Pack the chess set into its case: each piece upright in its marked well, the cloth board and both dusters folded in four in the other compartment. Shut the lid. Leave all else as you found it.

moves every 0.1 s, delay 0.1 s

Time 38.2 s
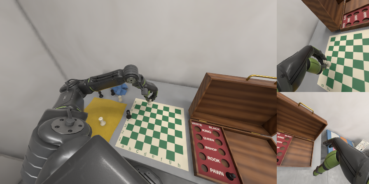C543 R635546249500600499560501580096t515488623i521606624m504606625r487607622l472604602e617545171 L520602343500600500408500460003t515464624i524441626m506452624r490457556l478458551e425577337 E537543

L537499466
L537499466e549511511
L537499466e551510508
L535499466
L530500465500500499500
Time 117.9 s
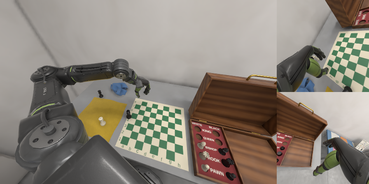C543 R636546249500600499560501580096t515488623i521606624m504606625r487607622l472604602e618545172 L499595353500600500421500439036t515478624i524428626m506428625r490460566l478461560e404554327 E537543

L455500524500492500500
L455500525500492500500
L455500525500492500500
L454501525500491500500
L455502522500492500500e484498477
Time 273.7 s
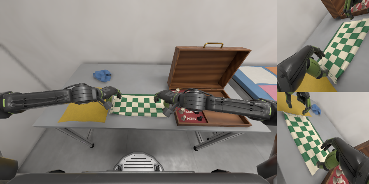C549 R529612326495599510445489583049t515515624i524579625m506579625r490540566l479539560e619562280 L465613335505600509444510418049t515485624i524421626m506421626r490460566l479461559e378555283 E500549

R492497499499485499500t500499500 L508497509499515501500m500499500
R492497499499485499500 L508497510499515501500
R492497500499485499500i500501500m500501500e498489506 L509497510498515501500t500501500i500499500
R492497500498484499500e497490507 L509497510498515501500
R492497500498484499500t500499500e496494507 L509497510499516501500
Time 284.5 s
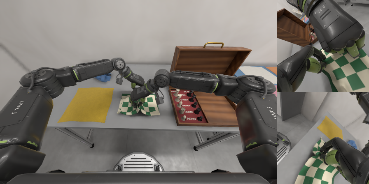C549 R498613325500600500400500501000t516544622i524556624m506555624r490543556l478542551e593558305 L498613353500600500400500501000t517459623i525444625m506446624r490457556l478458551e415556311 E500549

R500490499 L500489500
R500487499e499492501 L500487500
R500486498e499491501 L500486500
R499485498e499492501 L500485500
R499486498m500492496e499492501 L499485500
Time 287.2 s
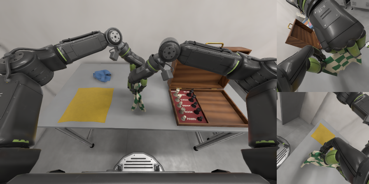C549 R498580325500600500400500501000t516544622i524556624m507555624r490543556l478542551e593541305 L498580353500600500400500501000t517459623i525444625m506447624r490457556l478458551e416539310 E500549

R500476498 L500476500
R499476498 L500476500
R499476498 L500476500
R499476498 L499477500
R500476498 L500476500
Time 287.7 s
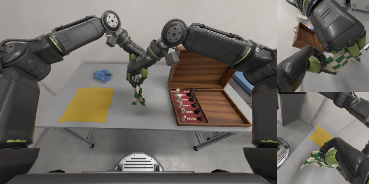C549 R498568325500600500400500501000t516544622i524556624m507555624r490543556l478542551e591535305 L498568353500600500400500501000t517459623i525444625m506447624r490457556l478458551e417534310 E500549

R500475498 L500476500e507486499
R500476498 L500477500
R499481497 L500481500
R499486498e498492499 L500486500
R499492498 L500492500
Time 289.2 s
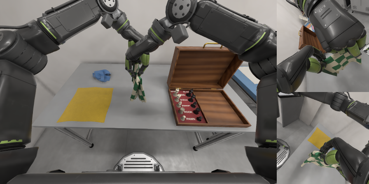C549 R498557325501600500400501501000t516544622i524556624m507555624r490543556l478542551e591530304 L499557353501600500400501501000t517459623i525444625m506447624r490457556l478458551e421528309 E500549

B500470499
B499464499
B499457499
L500499500 B500451500
B500447500
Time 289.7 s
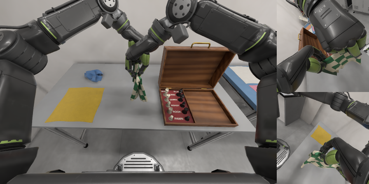C549 R498557325500600500400500501000t516544622i524556624m507555624r490543556l478542551e590530305 L499557353500600500400500501000t517459623i525444625m506447624r490457556l478458551e421528310 E500549

B499443499
B499440499
B499436499
B499434499
B500432499
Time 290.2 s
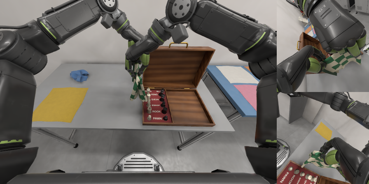C549 R498557325500600500400500501000t516544622i524556624m507555624r490543556l478542551e590530304 L498557353500600500400500501000t517459623i525444625m506447624r490457556l478458551e420528309 E500549

B500432499
B499432499
B499433499
B500435500
B500438499
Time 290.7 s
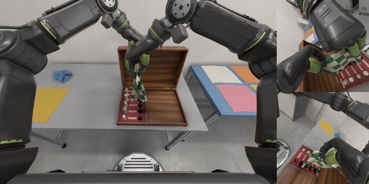C549 R498557325500600500400500501000t516544622i524556624m507555624r490543556l478542551e589530305 L498557353500600500400500501000t517459623i525444625m506447624r490457556l478458551e419528309 E500549

L498500501500499500500 B499441499
B499444499
B499449500
B500454500
B500460499
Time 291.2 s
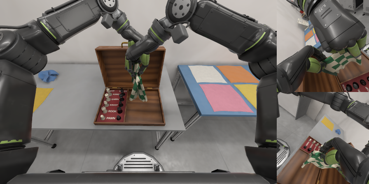C549 R497557325500600500400500501000t516544622i524556624m507555624r490543556l478542551e589530305 L498557353500600500400500501000t517459623i525444625m506447624r490457556l478458551e419528309 E500549

B500466499
Lt501479490 B499473500
B500479500
B500486500
Li496513495 B500493500
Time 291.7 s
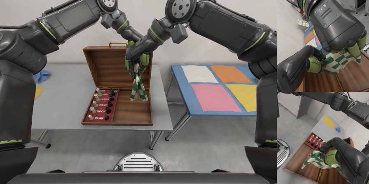C549 R497557325500600500400500501000t516544622i524556624m507555624r490543556l478542551e588530305 L498557353500600500400500501000t518459623i525444625m506447624r490457556l478458551e419528309 E500549

hold
hold
hold
hold
hold
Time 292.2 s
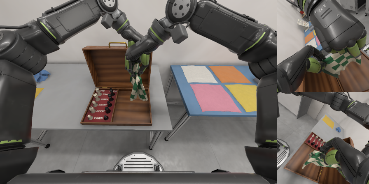C549 R498557325500600500400500501000t515544622i524556624m507555624r490543556l478542551e590530304 L498557353500600500400500501000t518458623i523444625m506447624r490457556l478458551e420528309 E500549

R501499499 L501499499
hold
R501500498 L501500499
R505502498 L506502499
R512504498 L512504499
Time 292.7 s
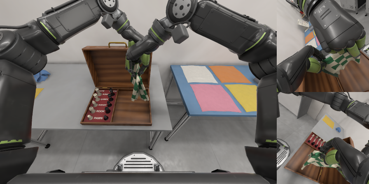C549 R499557325500600500400500500000t516544622i524556624m507555624r490543556l478542551e591530304 L499557353500600500400500501000t518458623i523444625m506447624r490457556l478458551e420528310 E500549

R520507497 L519507499
R525509497 L525509498
R526510496 L527510497
R526510496 L527510497
R526509497 L525510498e519502504
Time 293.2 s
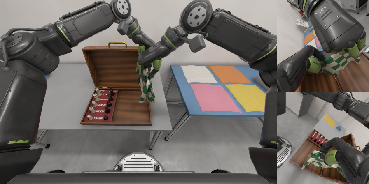C549 R511562324500600500400500501000t516544622i524556624m507555624r490543556l478542551e600536299 L512562352500600500400500501000t518458623i523444625m506447624r490457556l478458551e428530312 E500549

R525509497 L525510498e519501503
R525509497 L525510498
R524510496e518506484 L524510498
R521512497 L521511498
R517513497 L517513498
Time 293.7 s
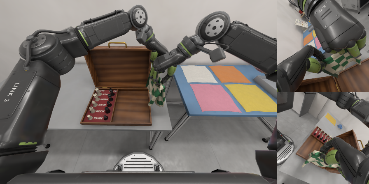C549 R524568323500600500400500500000t516544622i524556624m507555624r490543556l478542551e610540291 L525568351500600499400500501000t518458623i523444625m506447624r490457556l478458551e438531314 E500549

R512515498 L511515499
R508517499 L507517500
R506518499 L506518500
R507518499 L506518500
R506517499 L505516500e505506501
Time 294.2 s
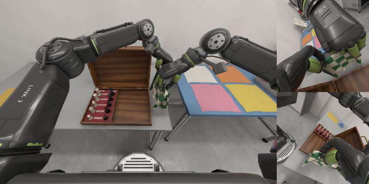C549 R529577323500600500400500500000t516544622i524556624m507555624r490543556l478542551e615545286 L530577351500600499400500501000t518458623i523444625m506447624r490457556l478458551e442536315 E500549

R503516498 L503515499
R499514498 L499513499
R496513499 L496513499
R495512499 L495513500
R494511499 L494511500
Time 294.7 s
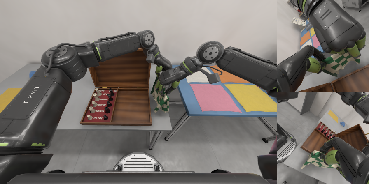C549 R530585323500600500400500500000t516544622i524556624m507555624r490543556l478542551e615549286 L531585351500600500400500500000t518458623i523444625m506447624r490457556l478458551e442539316 E500549

R491508499 L490507500
R487504498 L486504499
R484502498 L483501499
R482501498e490496511 L483500500
R482500499 L483500500
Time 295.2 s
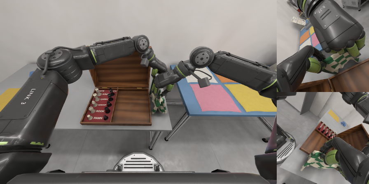C549 R524588323500600500400500500000t516544622i524556624m507555624r490543556l478542551e612549290 L524588351500600500400500500000t518458623i523444625m506447624r490457556l478458551e436541316 E500549

R483499499 L483500500
R483500498 L482500499
R483500498 L483499499
R483500499 L482499499
R482500499 L483500500e487499497
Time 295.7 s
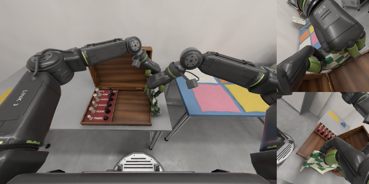C549 R516589323500600500400500500000t516544622i524556624m507555624r490543556l478542551e607549295 L516589351500600500400500500000t518458623i523444625m506447624r490457556l478458551e428542315 E500549

R483502499 L483502500
R484504499 L484503499
R484505498 L484504499
R484505498 L484505499
R484505499 L484505499
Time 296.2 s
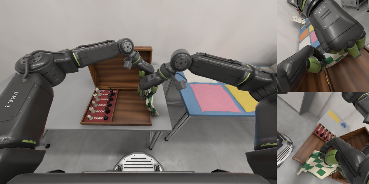C549 R508591323500600500400500500000t516544622i524556624m507555624r490543556l478542551e602550300 L508591351500600500400500500000t518458623i523444625m506447624r490457556l478458551e421543313 E500549

R484505499e487498509 L484505499
R484506498 L484505499
R485505498 L485504499
R488503499 L488502500
R491502499 L492502500e495499498
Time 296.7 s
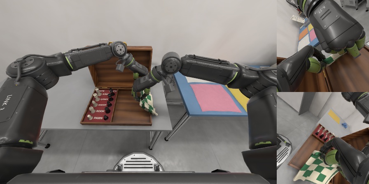C549 R501594323500600500400500500000t516544622i524556624m507555624r490543556l478542551e596549304 L501594351500600500400500500000t518458623i523444625m506447624r490457556l478458551e415545311 E500549

hold
L498499499
hold
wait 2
R497501499 L498500499
R495503499 L495502499
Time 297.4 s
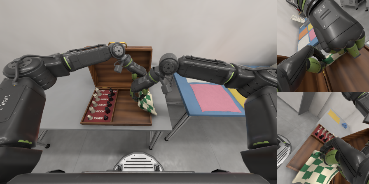C549 R499595323500600500400500501000t516544622i524556624m507555624r490543556l478542551e595550304 L500595351500600500400500500000t518458623i523444625m506447624r490457556l478458551e414545311 E500549

R492505498 L492505499
R491506498 L491506499
R490507499 L490507499
R490507499 L490507500
R490507499 L490507500
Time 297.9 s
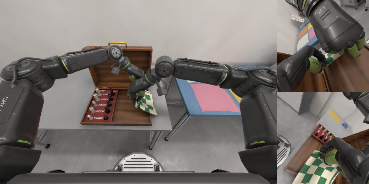C549 R495598323500600500400500500000t516544622i524556624m507555624r490543556l478542551e592551307 L496598351500600500400500500000t518458623i523444625m506447624r490457556l478458551e411547309 E500549

R490507499 L490507499
R490508498 L490507499
R490508498 L490507499
R490507499 L491507499
R490507499 L491507500
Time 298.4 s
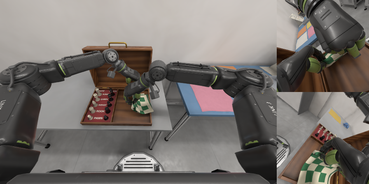C549 R490603323500600500400500500000t516544622i524556624m507555624r490543556l478542551e587554309 L491603351500600500400500500000t518458623i523444625m506447624r490457556l478458551e407550308 E500549

R491508499 L491508500
R491508499 L491508499
R491508499 L491507499
R491508499 L492508499
R492508499 L492508499e495502497
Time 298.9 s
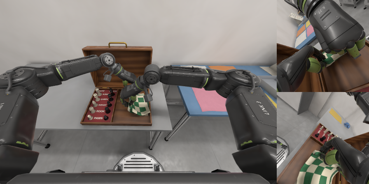C549 R485607323500600500400500500000t516544622i524556624m507555624r490543556l478542551e582556311 L486607351500600500400500500000t518458623i523444625m506447624r490457556l478458551e404553306 E500549

R492508498e492501503 L492508499
R492508498e491501503 L492508499
R492508499 L492508499
R493510499 L492509499
R493509499 L493509500
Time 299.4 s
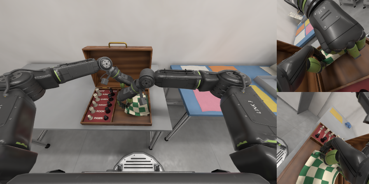C549 R481612323500600500400500501000t516544622i524556624m507555624r490543556l478542551e578558312 L481612351500600500400500500000t518458623i523444625m506447624r490457556l478458551e401554304 E500549

R494509499 L494509500
R494509499 L494509499
R495507499 L495507499
R497505499 L497505499
R499502499
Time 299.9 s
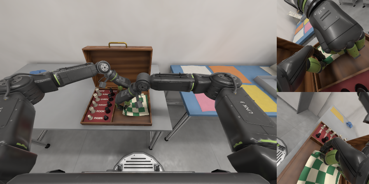C549 R477617323500600500400500501000t516544622i524556624m507555624r490543556l478542551e575561313 L478617351500600500400500500000t518458623i523444625m506447624r490457556l478458551e400557303 E500549

L500500499
hold
hold
hold
R499501499501500499500 L499500500500501499500
R498502499501500497500 L498502500500501498500
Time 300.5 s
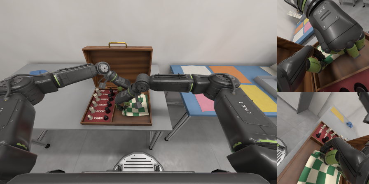C549 R477618323500600500400500501000t516544622i524556624m507555624r490543556l478542551e575561313 L478618351501600500400501501000t518458623i523444625m506447624r490457556l478458551e400558303 E500549

R496504499500500496500 L496504499500500496500
R495505499500500495500 L495505499500500495500
R494506498500500495500 L494507499500500495500
R495506499500500495500 L495506499501500495500
R496505498500500496500 L496505499500500496500
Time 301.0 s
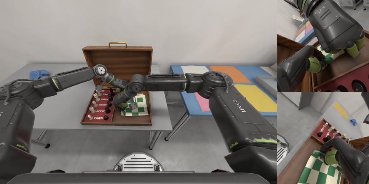C549 R474621323509600500400509500000t516544622i524556624m507555624r490543556l478542551e568560314 L475621351509600500400509501000t518458623i523444625m506447624r490457556l478458551e397562300 E500549

R498503498500500497500 L498503499500500497500
R500501499
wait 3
R500499499
hold
hold
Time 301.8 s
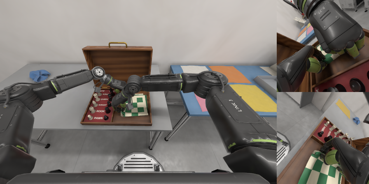C549 R474623323512599500401512500000t516544622i524556624m507555624r490543556l478542551e566560315 L474623351512599500401512501000t518458623i523444625m506447624r490457556l478458551e396564299 E500549

hold
Rt502516493i498491497m499493497r500500501 Lt500482492i498512496m499508496r500500501
Rt501506498i499495499m499497499r500498503l501498502 Lt499491497i499506498m500502499r500502503l500500502
Rt500495502i499501501m500501501r500497508l500499504 Lt498502501i500500499m500497501r500502505l501502504
Rt500492502i500503501m500503501r500499505l500499505 Lt498506501i500498500m501495501r500502508l501503507
Rt500491502m500503501r500500503l500499504 Lt497507501i500498500m500495501
Rt500494501r500500502l500500502 Lt498505501r500500504l500501504
Rt500494500i500504500m500504500l501500502 Lt499505500i500495500m500495500
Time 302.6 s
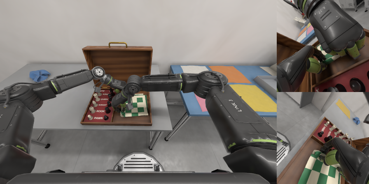C549 R474623323512599500401512500008t515535624i524558626m506558625r490541563l478539557e566560315 L474623351512599500401512501008t515465624i523442625m506442625r490460565l479461558e396564299 E500549

Rt500497500r500500502 Lr500500501
Rr500500502 L501498499
Rl500500501
Rt500496500i500504500m500504500 Lt501504500i500496500m500496500
L501499499
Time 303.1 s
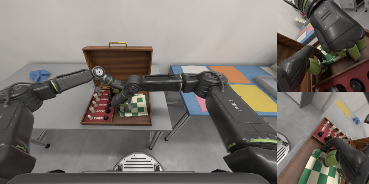C549 R474623323512599500401512500017t515531624i524563625m506563625r490541566l478540559e566560315 L474622351512599500401512501018t515469624i523437625m506437625r490460566l479461559e396564299 E500549

Rl500499501
hold
Rt500495500i500504500m500504500 Lt500504500i500496500m500496500
Rt500496500i500504500m500504500l501500500
hold
hold
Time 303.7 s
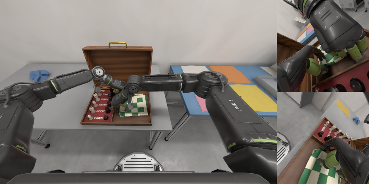C549 R474623323512599500401512500030t515524624i524569626m506569625r490541566l479539560e566560315 L474622351512599500401512501030t515475624i523430625m506430625r490460566l479461559e396564299 E500549

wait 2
R501494499 L501494499
R502489499500500501500 L502489499500500501500
R502482499500500502500 L502482499500500502500
R503478499500500503500 L503478499500500503500
R503476499500500503500e506487500 L503476499500500503500e502483504
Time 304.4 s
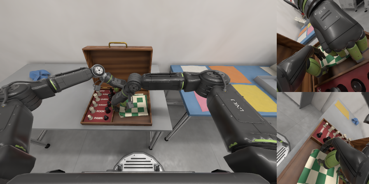C549 R474617323510600500400510500030t515524624i524570626m506570625r490541566l479539560e568558315 L475617351510600500400510501031t515476624i523430625m506430625r490460566l479461559e396560300 E500549

R503476499500500503500e505487500 L503476499500500503500
R503477498500500503500 L503476499500500503500
R503477499 L503476499500500503500
R503476499500500502500 L503476499
R502476499500500503500 L503477499500500502500
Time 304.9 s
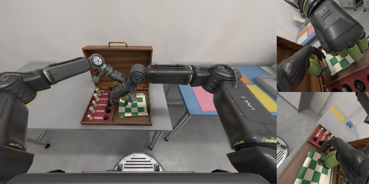C549 R475605323505600500400505500030t515524624i524570626m506570625r490541566l479539560e571552314 L476604351505600500400505501031t515476624i523430625m506430625r490460566l479461559e397552301 E500549

R503476499500500503500 L503476499500500503500
R503478499500500503500 L503476499500500503500
R503481499 L503481499500500503500
R502486499500500501500 L502486500
R501492499500500501500 L501492499e502493501
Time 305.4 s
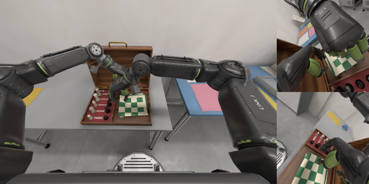C549 R476594323501600500400501500030t515524624i524570626m506570625r490541566l479539560e574548314 L477594351500600500400500501031t515476624i523430625m506430625r490460566l479461559e399547302 E500549

hold
hold
hold
R509498499500503500500t500499500i500501500m500501500 L499499499500498500500t500501500i500499500m500499500
R519497499500507500500t500497500i500503500m500503500 L497498499500495500500t500503500i500498500m500498500
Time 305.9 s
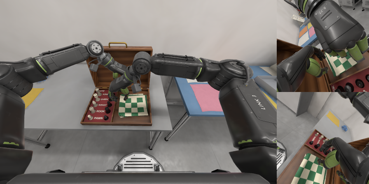C549 R476593322500600500400500501030t515524624i524570626m506570625r490541566l479539560e576548313 L477593351500600500400500501031t515476624i523430625m506430625r490460566l479461559e398546302 E500549

R530496499500511500500 L496496498500492500500m500498500
R537496499500514500500t500497500i500503500m500503500 L495495497501490500500t500503500i500497500m500497500
R541496499500516500500e538492482 L494495497501489500500
R541496499500516500500t500497500i500502500m500502500 L493496498500489500500t500503500i500497500m500497500
R540495499500515500500 L493496498500490500500
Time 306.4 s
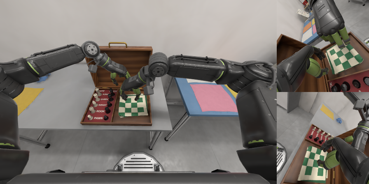C549 R493592323500600500403500525038t515521624i524574626m506574625r490541566l479539560e594545305 L473591350500600500401500484038t515479624i523426625m506426625r490460566l479461559e393544298 E500549

R539496500500515500500t500498500i500502500m500502500 L494496498500489500500t500503500i500498500m500498500
R531497504500515500500 L496497497500487500500
R521498508500515500500t500498500i500502500m500502500 L498498496500485500500i500499500m500499500e494490493
R516499510500516499500 L499499496500484500500i500499500m500499500
R515500511500516499500t500498500 L499499497500483500500t500502500i500498500m500498500
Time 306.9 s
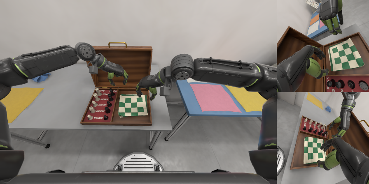C549 R509590325499600500414499551044t515518624i524576626m506576625r490541566l479539560e606545296 L471590349500600500408500461044t515482624i523424625m507424625r490460566l479461559e389540294 E500549

R515500511500515500500i500501500m500501500 L499499497500484500500i500499500m500499500
R515499511500515500500t501498500i500502500m500502500 L500498496500484500500i500498500m500499500
R515499510500515500500m500501500e505496495 L500498496501483500500i500499500m500499500
R515499510500515500500t500498500m500501500 L499499496501483500500t500502500i500498500m500498500
R516498511500516500500t500499500i500501500m500501500 L499499496500483500500i500499500
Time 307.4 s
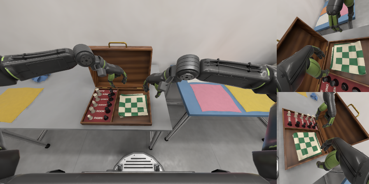C549 R518591332500600500432500573048t515515624i524578626m506578625r490541566l479539560e609544293 L470591348500600500425500434047t515484624i523422625m507422625r490460566l479461559e387537292 E500549

R516499511500516499500t500499500i500501500m500502500 L499499496500483500500i500499500
R515499511501515499500t500499500i500501500 L500499497500484500500i500499500m500499500
R514499511501515500500i500501500 L499499497500484500500t500501500e503493501
R512500509500515500500t500499500 L500499496500483500500
R509500508500514500500 L500500496500483500500
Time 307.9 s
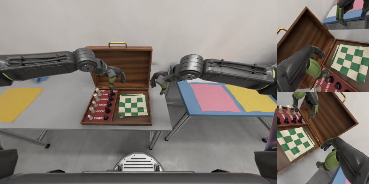C549 R526591338500600500456500590051t515514624i524580626m506580625r490541566l479539560e610544292 L470591347500600500448500415051t515486624i524420625m507420625r490460566l479461559e389533292 E500549

R505501507500514500500 L500501496500484500500
R502502505500514500500 L500502496500484500500
R500502505500513499500 L500502496500483500500
R500502505500513499500e490496509 L500502496500483500500e509495507
R500502504501513500500 L500502497500484500500e512494508
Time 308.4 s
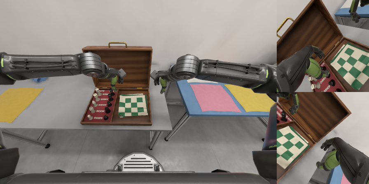C549 R528592342500600500480500598051t515514624i524580626m506580625r490541566l479539560e606543296 L470592345500600500477500403051t514486624i524420625m507420625r490460566l479461559e392532295 E500549

R501501504501513500500 L500501496500484500500
R501501503500510500500 L500501496500487500500
R500501502500507500500 L500501497500491500500
R500500501500504500500 L500500499500495500500
hold
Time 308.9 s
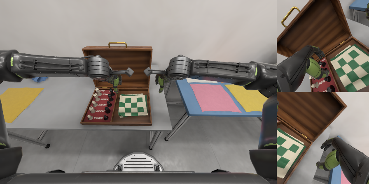C549 R528593344500600500499500600051t515514624i524580626m506580625r490541566l479539560e603543299 L470593344500600500500500400051t514486624i524420625m507420625r490460566l479461559e396531298 E500549

hold
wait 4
L499499498
hold
L500499499
hold
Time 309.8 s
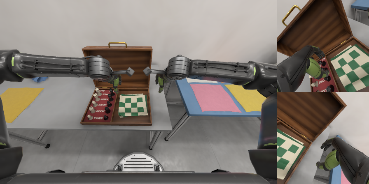C549 R528593344500600500500500600051t515514624i524580626m506580625r490541566l479539560e603543299 L470593344500600500501500400051t514486624i524420625m507420625r490460566l479461559e396531298 E500549

hold
B500502500
B500507500
B500512500
B500517500
B500522500
